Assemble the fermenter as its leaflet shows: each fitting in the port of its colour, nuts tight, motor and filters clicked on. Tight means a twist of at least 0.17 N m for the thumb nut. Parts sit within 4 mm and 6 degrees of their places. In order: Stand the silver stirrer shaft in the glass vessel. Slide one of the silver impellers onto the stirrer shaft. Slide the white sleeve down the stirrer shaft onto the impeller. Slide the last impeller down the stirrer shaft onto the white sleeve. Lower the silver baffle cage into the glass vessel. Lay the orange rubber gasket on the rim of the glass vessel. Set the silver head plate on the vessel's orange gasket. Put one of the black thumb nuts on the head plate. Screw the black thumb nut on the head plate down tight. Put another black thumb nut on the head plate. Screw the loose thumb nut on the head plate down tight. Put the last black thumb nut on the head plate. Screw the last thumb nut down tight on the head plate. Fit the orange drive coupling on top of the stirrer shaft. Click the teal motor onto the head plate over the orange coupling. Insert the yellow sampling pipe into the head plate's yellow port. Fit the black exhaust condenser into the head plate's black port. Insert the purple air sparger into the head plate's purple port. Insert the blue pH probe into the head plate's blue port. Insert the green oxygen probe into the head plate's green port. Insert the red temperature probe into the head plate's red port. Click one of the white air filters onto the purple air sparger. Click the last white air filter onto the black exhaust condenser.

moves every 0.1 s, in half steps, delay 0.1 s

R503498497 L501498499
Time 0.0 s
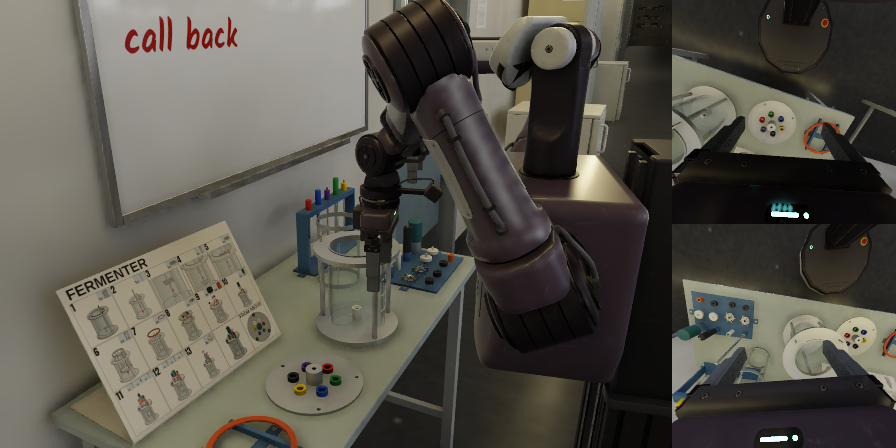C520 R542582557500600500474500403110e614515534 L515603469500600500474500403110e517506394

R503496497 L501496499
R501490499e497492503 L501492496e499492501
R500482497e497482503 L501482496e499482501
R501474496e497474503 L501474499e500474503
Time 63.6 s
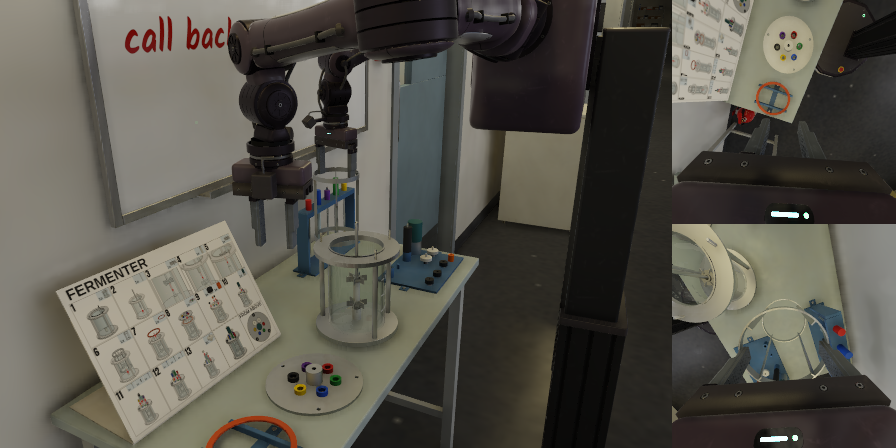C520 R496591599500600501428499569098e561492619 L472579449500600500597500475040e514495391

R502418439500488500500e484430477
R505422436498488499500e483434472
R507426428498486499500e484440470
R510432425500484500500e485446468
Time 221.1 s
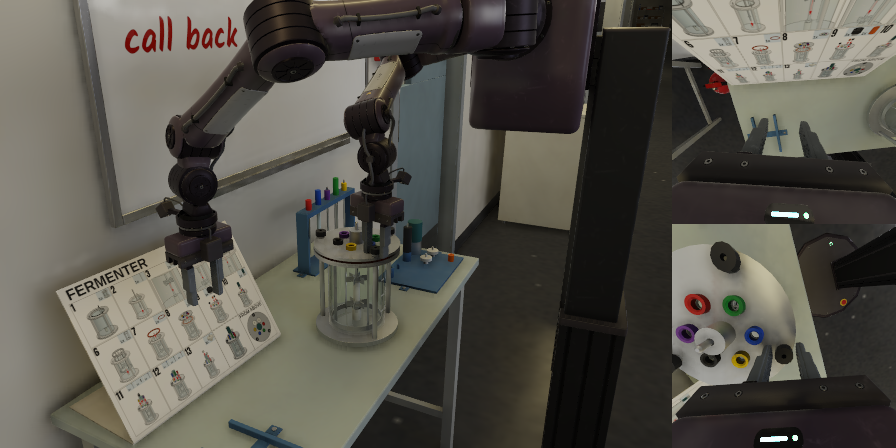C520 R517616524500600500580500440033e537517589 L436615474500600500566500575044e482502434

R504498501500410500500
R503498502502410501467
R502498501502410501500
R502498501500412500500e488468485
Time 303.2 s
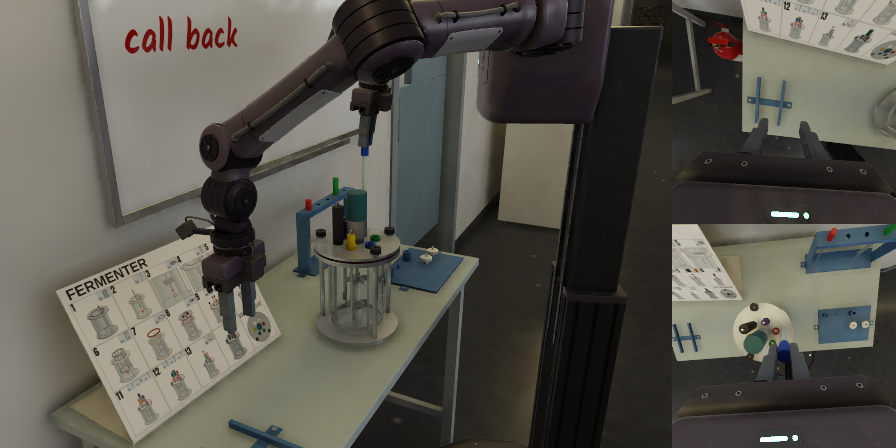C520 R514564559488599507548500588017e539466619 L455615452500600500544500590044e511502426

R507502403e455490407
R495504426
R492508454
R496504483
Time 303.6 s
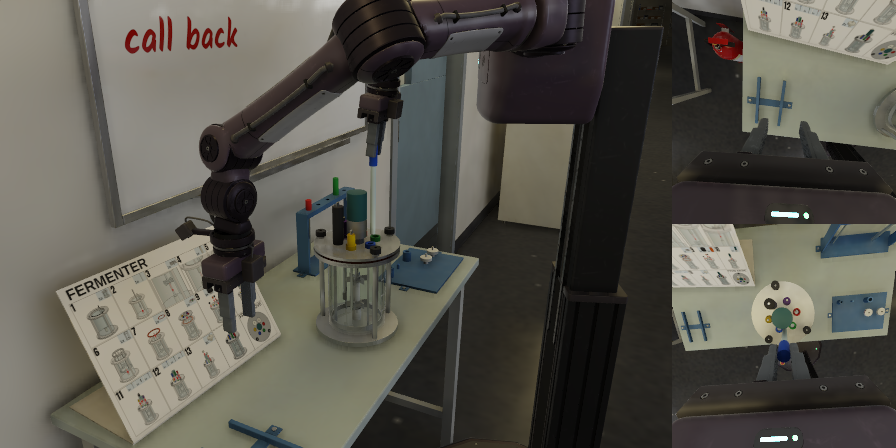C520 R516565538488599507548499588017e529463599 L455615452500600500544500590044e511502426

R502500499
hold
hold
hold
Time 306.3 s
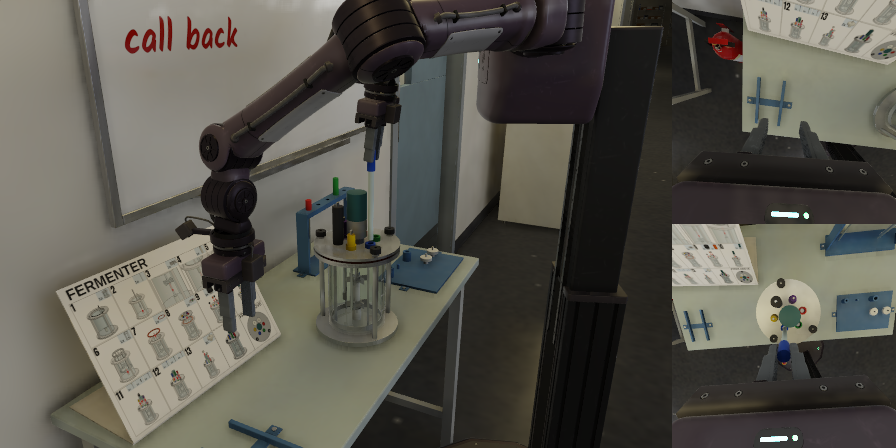C520 R515567536488599507548500588017e527464597 L455615452500600500544500590044e511502426

R503540503
R503552503
R504562502
R504566502e482538481
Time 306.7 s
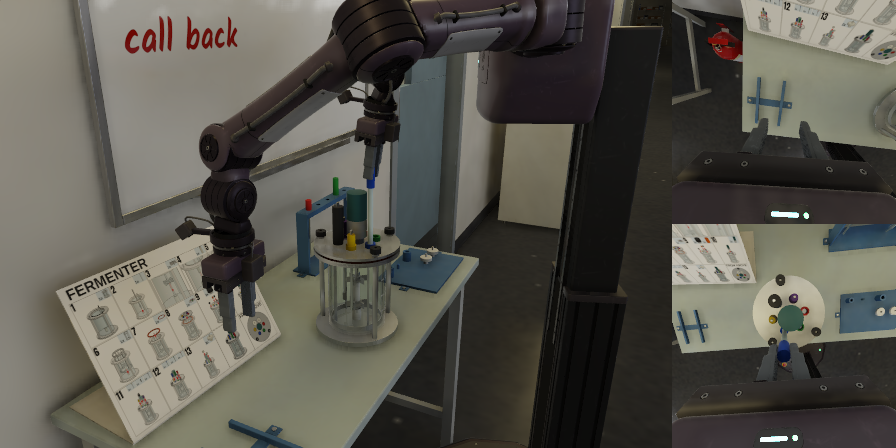C520 R514578536488599506548500588017e524470595 L455615452500600500544500590044e511502426

R504566502e483540480
R503566503e484544485
R503568503e486546483
R503568503e487548485
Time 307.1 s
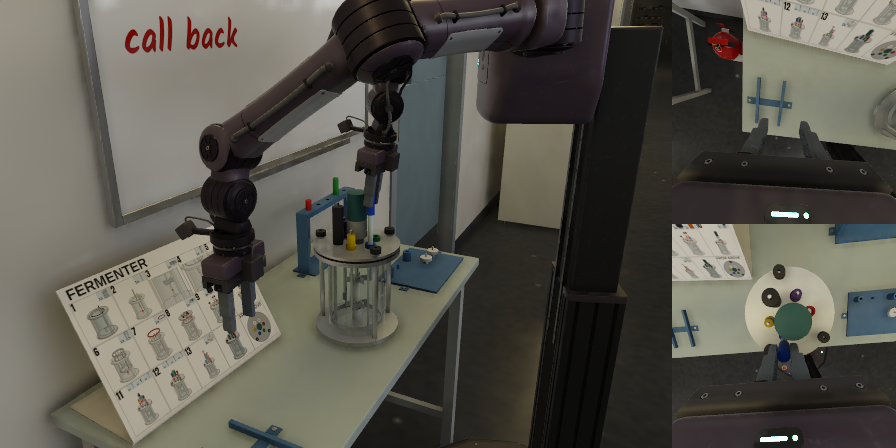C520 R514593536488599506548500588017e521479591 L455615452500600500544500590044e511502426

R504564502e490546488
R504554502e493536485
R504540502
R503520503
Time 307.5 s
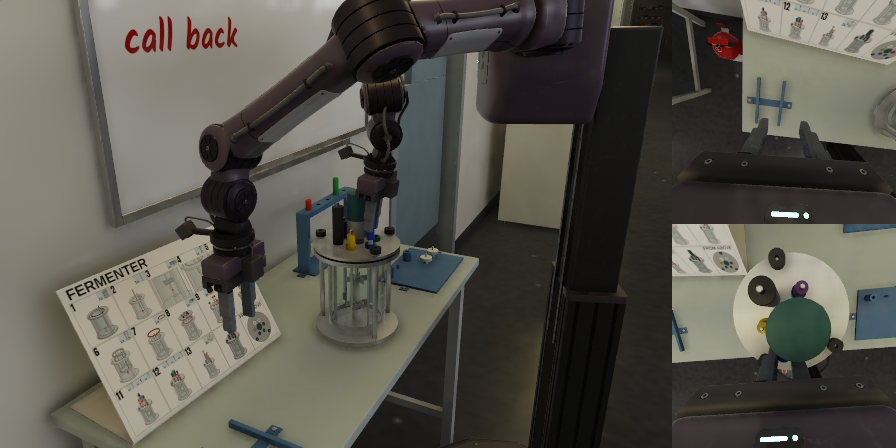C520 R514607536488599506548500588017e518489588 L455615452500600500544500590044e511502426

hold
hold
R503498503
hold
hold
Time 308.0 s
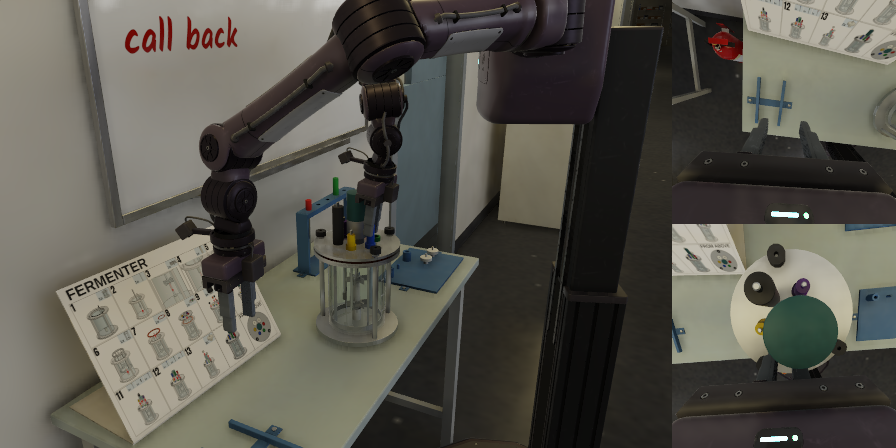C520 R514609536488599506548500588017e518491587 L455615452500600500544500590044e511502426

hold
R504498502500500500510
R504500502
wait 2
R501500502
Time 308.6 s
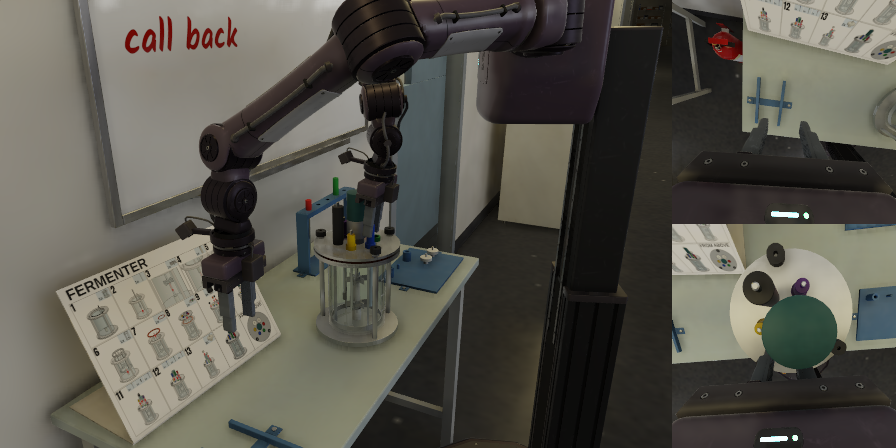C520 R515609536488599506548500588027e518491587 L455615452500600500544500590044e511502426

hold
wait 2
R505468503
R510442512500500500507
R529452541500498500500
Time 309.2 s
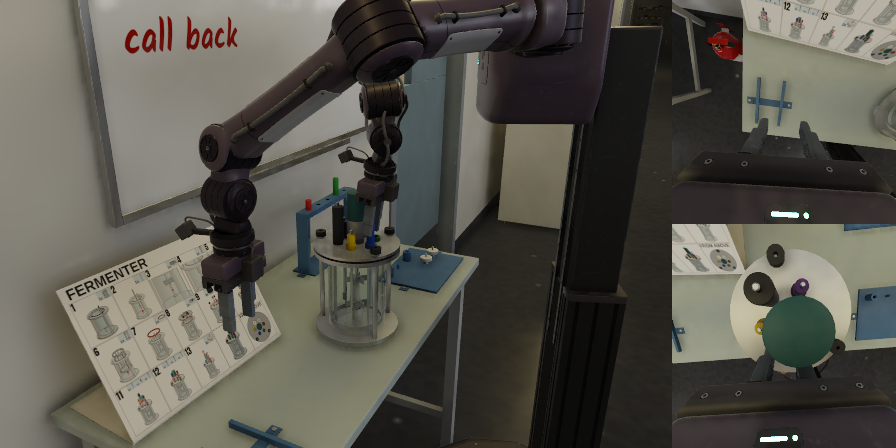C520 R515606536488599506548500588027e518489588 L455615452500600500544500590044e511502426

R544474573500496500500
R528490595500494500500
R499498601500494500500e542500606
R473502599500494500500e554528617
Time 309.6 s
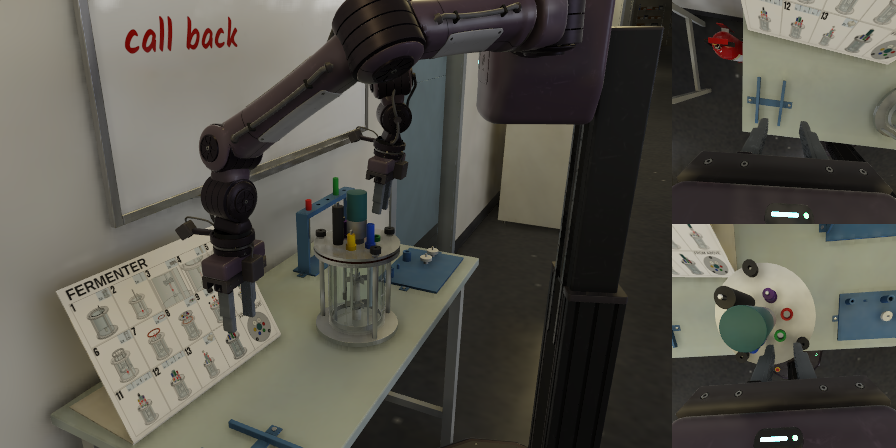C520 R520599550488599506545500589027e523482602 L455615452500600500544500590044e511502426

R461504596500492500500e566542615
R457506594500492500500e571544600
R458506596501492502500e570536580
R462504598501494502500e567524564
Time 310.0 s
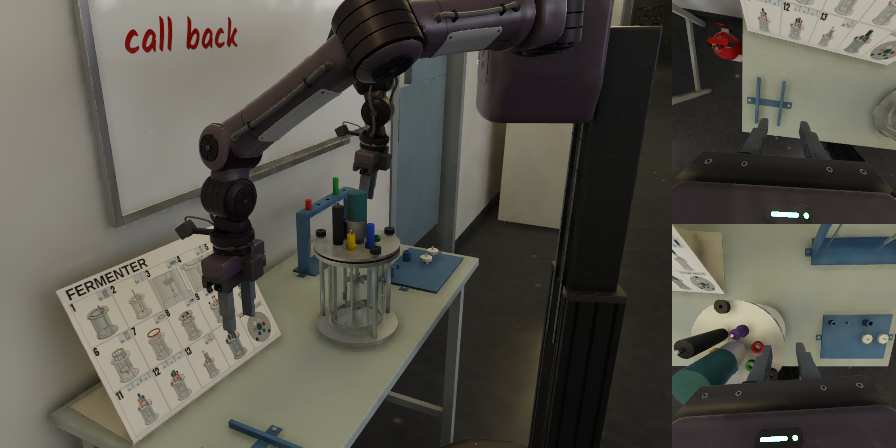C520 R512600571488599505540500592034e537490627 L455615453500600500544500590044e511502426

R468504598500494500500e560510549
R472504600500492500500e562518545
R477504603501492502500
R484506605501494502500
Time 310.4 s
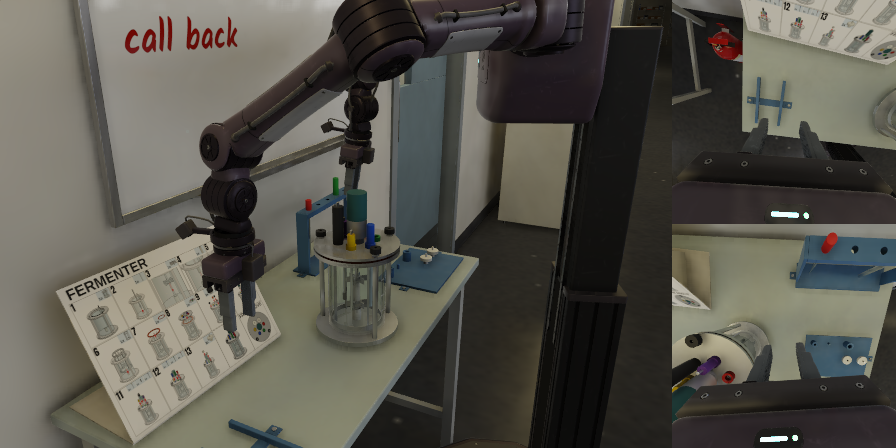C520 R504601593487599504535500594034e553494640 L455615452500600500543500590044e511502426

R487504603500494500500
R492504601500494500500e547512521
R494504605501494502500
R497504605501494502500
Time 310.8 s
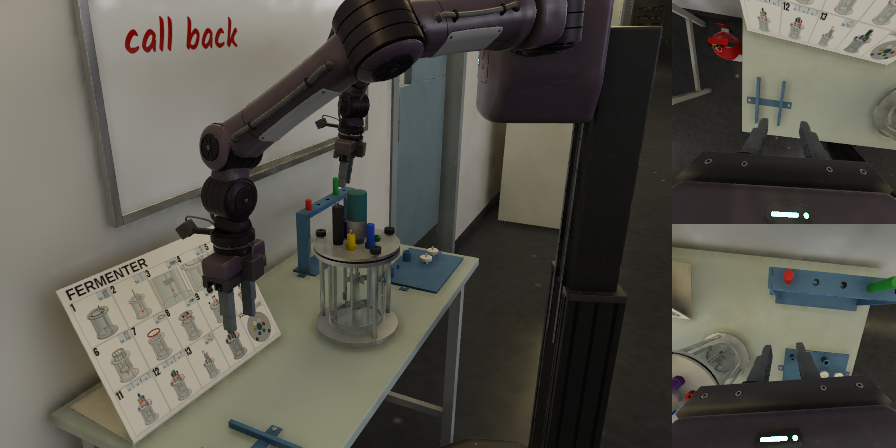C520 R501603616487599504531500595034e566496646 L455615453500600500544500590044e511502426

R496502603
R496504603500496500500
R494504602500494500500
R490504600
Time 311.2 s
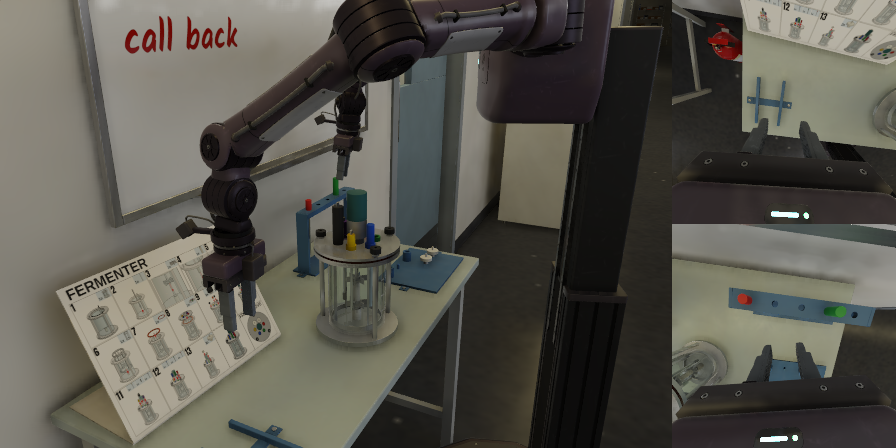C520 R500604640487599503527500596034e573497649 L455615453500600500544500590044e511502426

R488504591501496502500
R489502570e474500494
R492500546e474498491
R494496521
